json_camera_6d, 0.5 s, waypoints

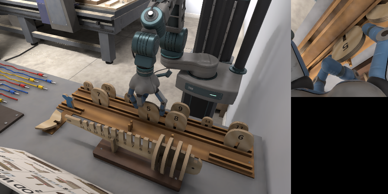R -7 39 752, -3 78 63, -38 57 -73, 84, tips 0 -126 136, 75 0 157, 0 -23 98, -30 0 160. Base. Camera 578, 3 -78 -63
{"arm": {"position": [-0.007, 0.039, 0.752], "rotation": [0.922, 0.263, -0.283, -0.385, 0.570, -0.726], "gripper": 0.084, "thumb": [0.000, -0.126, 0.136], "index": [0.075, 0.000, 0.157], "middle": [0.000, -0.023, 0.098], "ring": [-0.030, 0.000, 0.160]}, "base": [0.000, 0.000, 0.000]}

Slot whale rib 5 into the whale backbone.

{"arm": {"position": [-0.005, 0.008, 0.719], "rotation": [0.923, 0.261, -0.283, -0.384, 0.574, -0.723], "gripper": 0.083, "thumb": [0.000, -0.126, 0.136], "index": [0.058, 0.000, 0.159], "middle": [0.000, -0.024, 0.099], "ring": [-0.020, 0.000, 0.157]}, "base": [0.000, 0.000, 0.000]}
